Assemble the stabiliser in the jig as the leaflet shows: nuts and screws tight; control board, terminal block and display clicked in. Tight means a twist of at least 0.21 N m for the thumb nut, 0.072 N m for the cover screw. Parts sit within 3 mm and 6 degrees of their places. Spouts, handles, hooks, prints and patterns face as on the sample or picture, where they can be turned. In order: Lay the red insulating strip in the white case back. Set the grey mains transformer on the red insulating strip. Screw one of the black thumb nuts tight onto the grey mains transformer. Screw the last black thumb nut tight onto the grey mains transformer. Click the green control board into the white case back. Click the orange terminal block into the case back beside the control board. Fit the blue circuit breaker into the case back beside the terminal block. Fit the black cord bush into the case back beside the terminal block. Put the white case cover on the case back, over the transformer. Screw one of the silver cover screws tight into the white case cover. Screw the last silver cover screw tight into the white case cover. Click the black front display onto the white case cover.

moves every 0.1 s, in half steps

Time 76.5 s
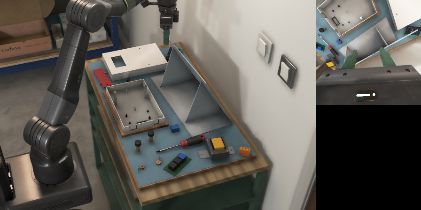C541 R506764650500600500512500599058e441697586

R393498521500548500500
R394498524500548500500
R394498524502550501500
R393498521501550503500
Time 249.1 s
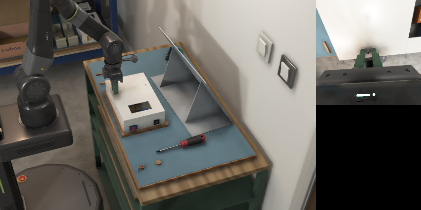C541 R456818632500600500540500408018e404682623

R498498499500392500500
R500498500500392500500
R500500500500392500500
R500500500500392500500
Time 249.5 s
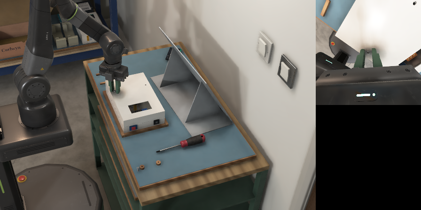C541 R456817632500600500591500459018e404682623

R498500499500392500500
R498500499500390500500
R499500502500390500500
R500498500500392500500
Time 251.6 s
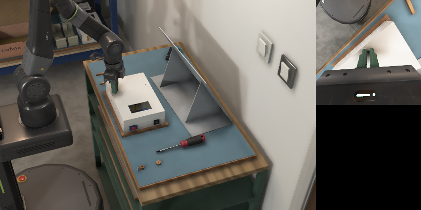C541 R456817632500600500539500592007e404682623

R498500499500608500500
R499500502500608500500
R499500502500608500500
R499500502500608500500
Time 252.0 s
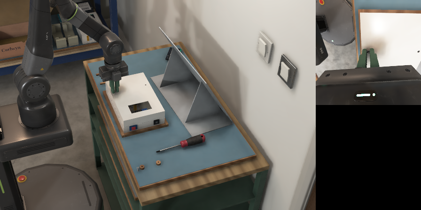C541 R456817632500600500594500534007e404682623

R500500500500610500500
R500500500500610500500
R502500501500608500500
R502500501500608500500
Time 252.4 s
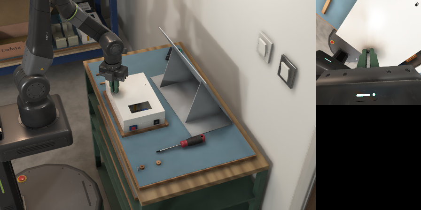C541 R456817632500600500588500452007e404682623

R502500501500608500500
R502500501500608500500
R502500501500608500500
R502500501498608499500
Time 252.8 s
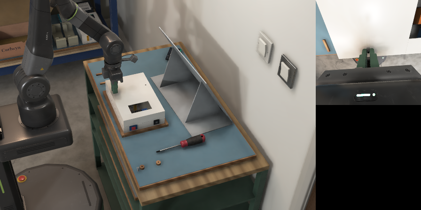C541 R455817632499600500524500403007e404682623

R503500499498608499500
R503500499499608497500
R503500499499610497500
R503500499500610500500
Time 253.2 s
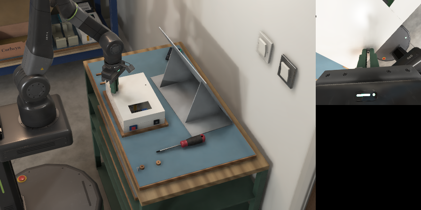C541 R455817633500600500453500412007e404682623

R501500498500608500500
R501500498498608499500
R501500498498608499500
R501500498498608499500
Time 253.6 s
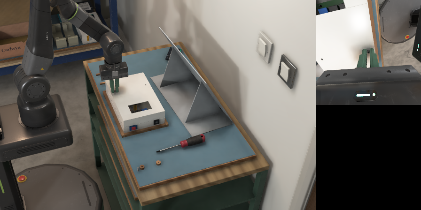C541 R456818633499600500401499486007e404683623

R501500498498608499500
R501500498498608499500
R499500497498608499500
R499500497498602499511
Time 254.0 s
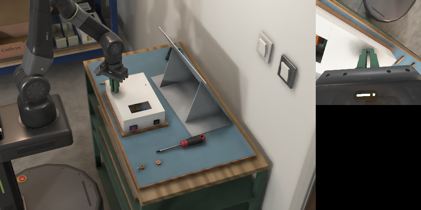C541 R456818633500600500423500563007e404683623

R499500497500562500500
R498500499500520500500
hold
R500498500498492499500
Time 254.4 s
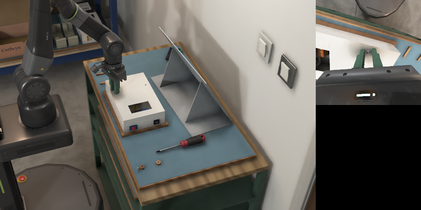C541 R456818633500600500435500576018e404683623

R500498500500454500500
R498500499500412500500
R498500499500394500500
R500500500500392500500
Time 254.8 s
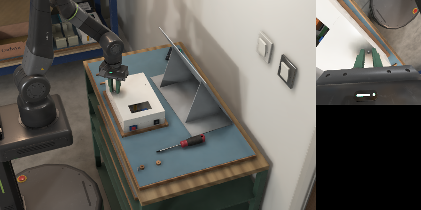C541 R456818632500600500405500530018e404683623

R500500500500392500500
R498498499500392500500
R498498499502392501500
R500500500502392501500
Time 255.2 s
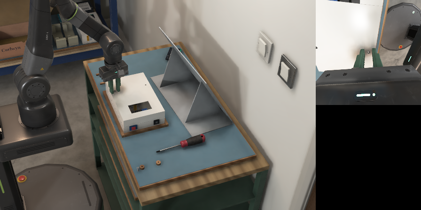C541 R456817632500600500419500441018e404682623

R500500500500392500500
R498498499500392500500
R498498499500390500500
R500500500500390500500
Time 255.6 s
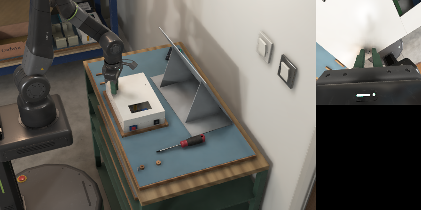C541 R456817632500600500479500402018e404682623

R500500500500392500500
R500500500500392500500
R498500499500392500500
R498500499500392500500
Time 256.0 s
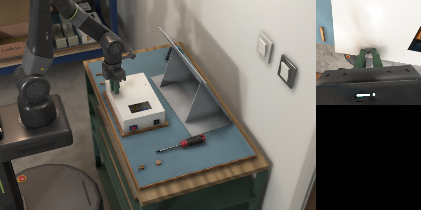C541 R456818632500600500558500419018e404682623

R500498500500392500500
R500498500500392500500
R498500499500392500500
R498500499500392500500
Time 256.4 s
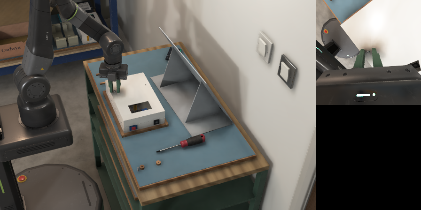C541 R456817632500600500599500489018e404682623

R500500500500390500500
R500500500500390500500
R498498499500392500500
R498498499500392500500
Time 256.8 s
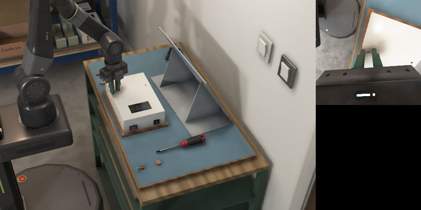C541 R456817632500600500575500566018e404682623

R500500500500392500500
R500500500500392500482
R500500500500392500500
R498500499500400500500
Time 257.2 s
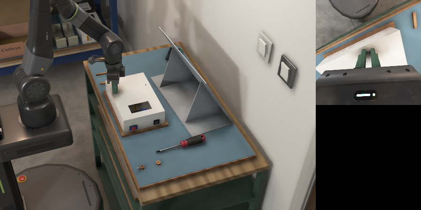C541 R456818633500600500492500600008e404683623

R497500501502438501500
R498498499502478501500
hold
hold
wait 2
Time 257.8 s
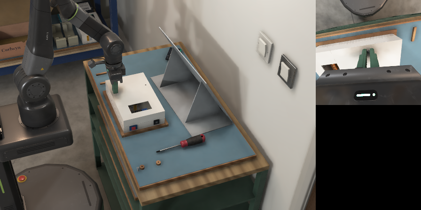C541 R456818633500600500474500596007e404683623

R498498499500546500500
R498498499500592500500
R498498499500608500500
R498500499498608499500
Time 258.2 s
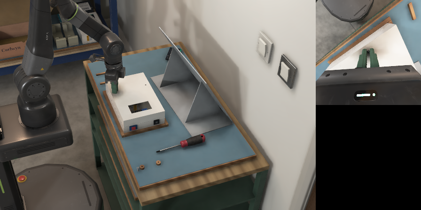C541 R456818632500600501518499598007e404682623

R497500501500608500500
R499498502500608500500
R499498502500608500500
R499498502500610500500
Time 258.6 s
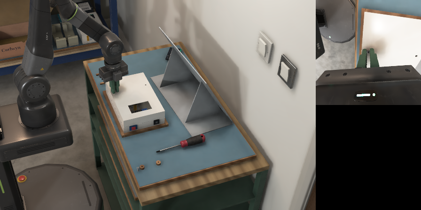C541 R456818632500600500590500543007e404682623

R499498502500610500500
R499498502500608500500
R502498501500608500500
R502498501500608500500
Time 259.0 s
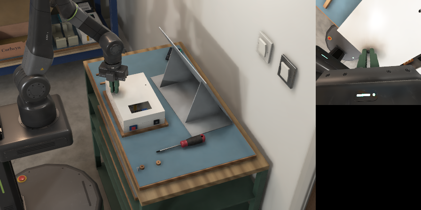C541 R456818632500600500592500462007e404682623

R502498501500608500500
R502498501501608498500
R502498501499608497500
R502498501498608499500
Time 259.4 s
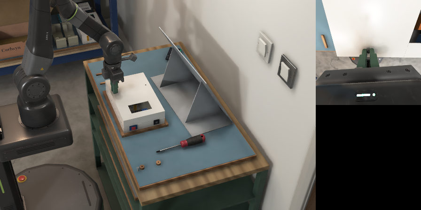C541 R455818632500600500534500406007e404682623

R503498499500608500500
R503498499501610498500
R503498499498610499500
R503498499498608499500
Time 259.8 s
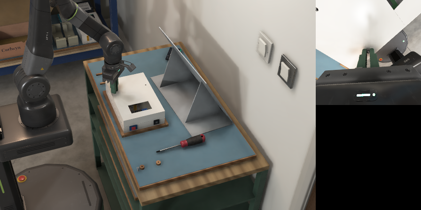C541 R455818633499600500453500412007e404683624

R501498498498608499500
R501498498498608499500
R501498498498608499500
R501498498498608499500
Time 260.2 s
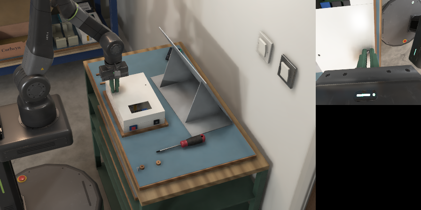C541 R456818633499600500403499476007e405683624

R501498498498608499500
R499498497498608499500
R499498497498608499500
R499498497498602499511
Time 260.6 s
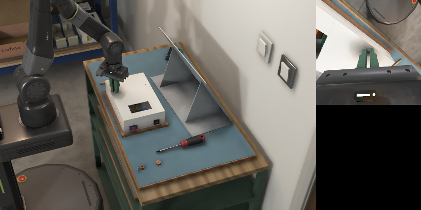C541 R456818633499600500417499555007e405683623

R499498497500564500500
hold
R498498499498502499500
hold
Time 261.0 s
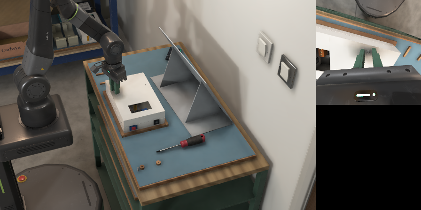C541 R456818632500600500436499577018e404682623

hold
R500500500500492500500
R498500499500454500500
R498500499500412500500
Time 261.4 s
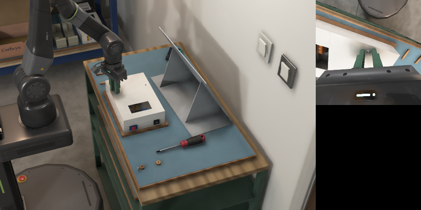C541 R456818632500600500425500566018e404682623

R500500500500394500500
R500500500500392500500
R500498500502392501500
R498498499502392501500
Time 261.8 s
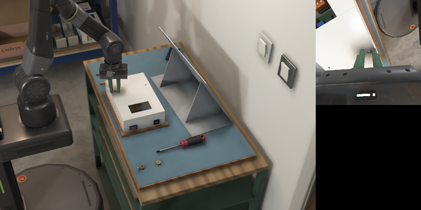C541 R456818633500600500401500489018e404683623

R498498499500392500500
R498500499500392500500
R500500500500392500500
R500500500500392500500
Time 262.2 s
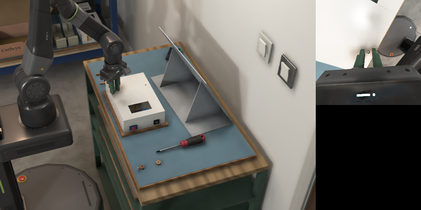C541 R456818632500600500433500426018e404683623

R500498500500390500500
R498498499500390500500
R498500499500392500500
R498500499500392500500
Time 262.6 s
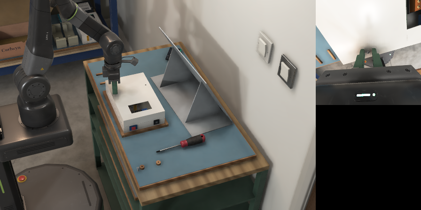C541 R456817632500600500510500401018e404682623

R500500500500392500500
R500500500500392500500
R500500500500392500500
R498498499500392500500
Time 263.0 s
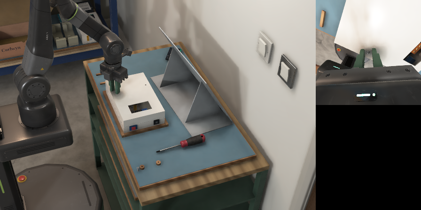C541 R456818633500600500586500449018e404683623

R498498499500392500500
R500500500500390500500
R500500500500390500500
R500500500500392500500
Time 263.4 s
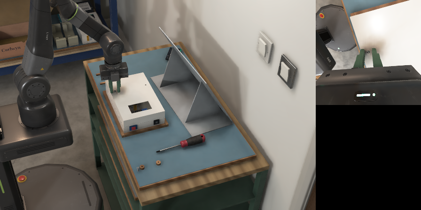C541 R456818633500600500595500530018e404683623

R498498499500392500500
R498498499500392500500
R498500499500392500500
R500500500500392500482
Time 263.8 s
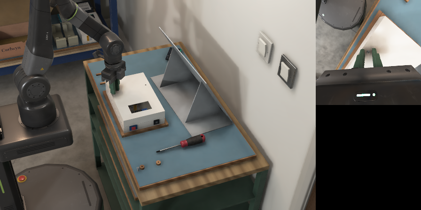C541 R456817632500600500542500591018e404682623

R500500500500392500500
R498500499502398501500
R498498499502438501500
R498498499500480500500
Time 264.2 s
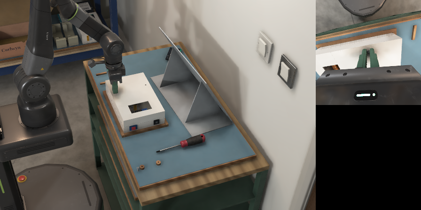C541 R456818633500600500477500597007e404683623

hold
hold
hold
hold
R498498499500546500500
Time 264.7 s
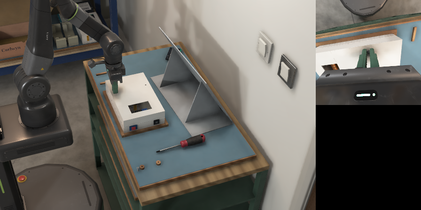C541 R456818633500600500474500597007e404683623

R498498499500592500500
R498498499500608500500
R498498499500608500500
R500498500500608500500
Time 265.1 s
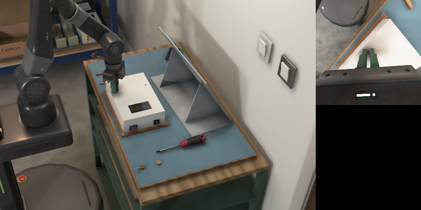C541 R456818632500600500548500588007e404682623

R500498500500608500500
R500498500498608499500
R500498500498608499500
R500498500500608500500
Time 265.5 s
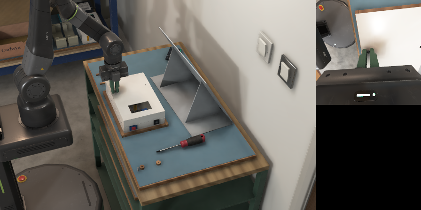C541 R456818632500600500597500524007e404682623

R500498500500608500500
R500498500500610500500
R502498501500610500500
R502498501500608500500
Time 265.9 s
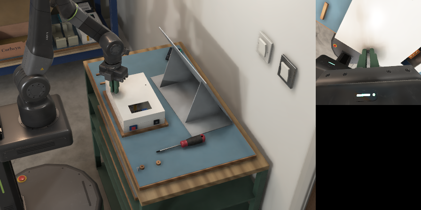C541 R456818632500600500582500443007e404683623

R502498501500608500500
R502498501498608499500
R502498501498608499500
R503498499499608497500
